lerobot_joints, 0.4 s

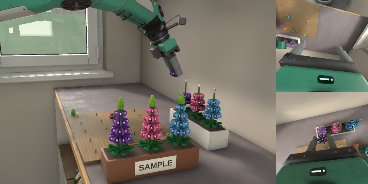R joints 106 34 -110 81 -100 62 55, 788 -229 211, 50 -3 -86, -5 -100 1, 37. L joints 118 18 -91 72 -67 105 -123, 626 62 431, 0 0 -100, 0 100 0, 110. Torso joints 600. Base. Camera 315 -996 358, 38 89 -25, 92 -39 2
{"right_j1.pos": 105.7, "right_j2.pos": 34.4, "right_j3.pos": -110.2, "right_j4.pos": 81.5, "right_j5.pos": -100.5, "right_j6.pos": 62.0, "right_j7.pos": 54.6, "right_grip.pos": 34, "left_j1.pos": 117.9, "left_j2.pos": 17.6, "left_j3.pos": -91.3, "left_j4.pos": 72.3, "left_j5.pos": -66.6, "left_j6.pos": 104.6, "left_j7.pos": -122.6, "left_grip.pos": 100, "t1.pos": 600.4, "forward.pos": 0.0, "left.pos": 0.0, "turn_left.pos": 0.0}

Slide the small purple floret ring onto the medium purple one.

{"right_j1.pos": 105.0, "right_j2.pos": 33.1, "right_j3.pos": -109.1, "right_j4.pos": 77.3, "right_j5.pos": -98.7, "right_j6.pos": 61.2, "right_j7.pos": 50.1, "right_grip.pos": 25, "left_j1.pos": 117.9, "left_j2.pos": 17.7, "left_j3.pos": -91.3, "left_j4.pos": 72.3, "left_j5.pos": -66.6, "left_j6.pos": 104.6, "left_j7.pos": -122.6, "left_grip.pos": 100, "t1.pos": 600.5, "forward.pos": 0.0, "left.pos": 0.0, "turn_left.pos": 0.0}
